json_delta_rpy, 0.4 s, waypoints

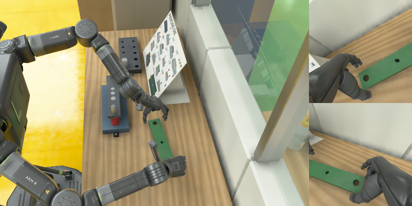R 648 -195 40, -8 54 -84, 99 15 0, 53, tips 15 0 124, 15 93 125, 6 43 74, -10 40 66, -22 39 60. L 610 39 42, 1 -10 -99, -99 -15 0, 78, tips 15 0 125, 24 -93 126, 6 -93 125, -10 -40 66, -21 -39 60. Base. Camera 476 -871 1163, 10 67 -74, 99 -13 1

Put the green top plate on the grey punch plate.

{"right": {"position": {"x": 0.1, "y": -0.6, "z": 0.1}, "thumb": {"thumb_x": 0.1, "thumb_y": 0.2, "thumb_z": 0.0}, "index": {"index_x": 0.0, "index_y": 0.2, "index_z": 0.0}, "middle": {"middle_x": 0.0, "middle_y": 0.0, "middle_z": 0.1}, "ring": {"ring_x": -0.1, "ring_y": 0.2, "ring_z": -0.8}, "little": {"little_x": 1.0, "little_y": -0.1, "little_z": 0.1}}, "left": {"position": {"x": -0.3, "y": 0.6, "z": -1.6}, "rotation": {"roll": 0.0, "pitch": -0.1, "yaw": -0.1}, "thumb": {"thumb_x": 0.1, "thumb_y": 0.2, "thumb_z": 0.0}, "index": {"index_x": 0.0, "index_y": -0.1, "index_z": 0.0}, "middle": {"middle_x": 0.0, "middle_y": -0.2, "middle_z": 0.0}, "ring": {"ring_x": 0.0, "ring_y": 0.0, "ring_z": 0.1}, "little": {"little_x": -0.5, "little_y": 0.2, "little_z": -0.6}}, "base": {"forward": -0.1, "left": 0.2, "turn_left": 0.0}}
